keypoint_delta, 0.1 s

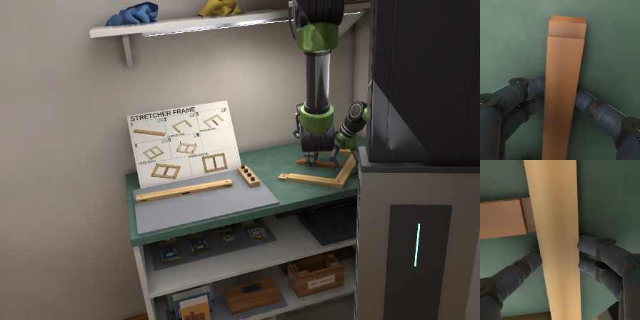R 358 643 1401, 6 100 -3, 88 -7 -46, 32, tips 0 -25 145, 12 24 146, -12 24 146. L 248 645 1507, -3 100 -7, 47 8 88, 24, tips 0 21 144, 12 -20 146, -12 -20 146. Base. Camera 662, -3 38 93, 100 9 0

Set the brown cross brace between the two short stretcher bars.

R500502500513499493488501506t500520493i500482494m500483494 L508501496493499486507501512t500481493i500518493m500519493 B500500500
